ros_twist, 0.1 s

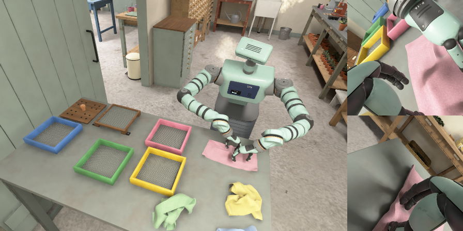R 563 6 13, 0 0 -100, 0 100 0, 32, tips 13 16 104, 18 60 106, 3 60 105. L 662 54 55, -1 0 -100, -27 96 0, 52, tips 12 -7 104, 18 -72 105, 3 -72 105. Base. Camera 1404 -91 858, -74 -22 -63, -32 94 4

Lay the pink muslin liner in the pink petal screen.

right_twist: {linear: {x: 0.000, y: 0.000, z: 0.000}, angular: {x: 0.00, y: 0.00, z: 0.00}}
right_gripper: {position: 0.032}
right_thumb: {thumb_x: 0.000, thumb_y: 0.000, thumb_z: 0.000}
right_index: {index_x: 0.000, index_y: 0.000, index_z: 0.000}
right_middle: {middle_x: 0.000, middle_y: 0.000, middle_z: 0.000}
left_twist: {linear: {x: -0.007, y: -0.090, z: -0.039}, angular: {x: 0.00, y: 0.01, z: -0.54}}
left_gripper: {position: 0.052}
left_thumb: {thumb_x: 0.000, thumb_y: 0.000, thumb_z: 0.000}
left_index: {index_x: 0.000, index_y: 0.000, index_z: 0.000}
left_middle: {middle_x: 0.000, middle_y: 0.000, middle_z: 0.000}
cmd_vel: {linear: {x: 0.000, y: 0.000}, angular: {z: 0.00}}
